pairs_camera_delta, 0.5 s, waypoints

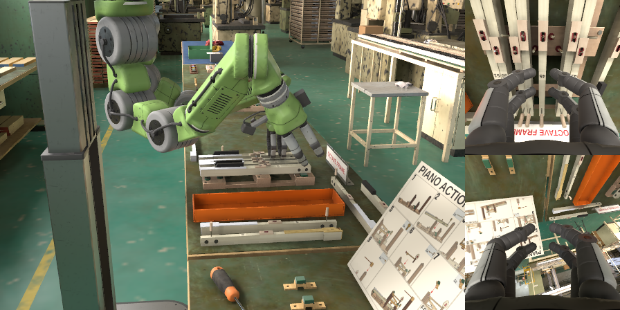R 158 -9 984, 50 67 55, -17 -55 82, 22, tips 18 -19 146, 18 19 146, -18 19 146, -18 -19 146. L 155 -2 1659, 2 94 34, -10 -33 94, 21, tips 18 19 147, 18 -18 146, -18 -19 146, -18 18 146. Base. Camera 634, 0 -94 -34

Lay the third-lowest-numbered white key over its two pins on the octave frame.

R: position x=+0 y=+0 z=+0 rotation rx=-0.1 ry=+0.0 rz=+0.0 grip=-1 thumb thumb_x=+0 thumb_y=+0 thumb_z=+0 index index_x=+0 index_y=+0 index_z=+0 middle middle_x=+0 middle_y=+0 middle_z=+0 ring ring_x=+0 ring_y=+0 ring_z=+0 | L: position x=-41 y=-80 z=+54 rotation rx=+0.1 ry=-13.5 rz=-5.0 grip=+1 thumb thumb_x=+0 thumb_y=-1 thumb_z=-1 index index_x=+0 index_y=-1 index_z=+0 middle middle_x=+0 middle_y=+0 middle_z=+0 ring ring_x=+0 ring_y=+0 ring_z=+0 | base forward=+0 left=+0 turn_left=+0.0
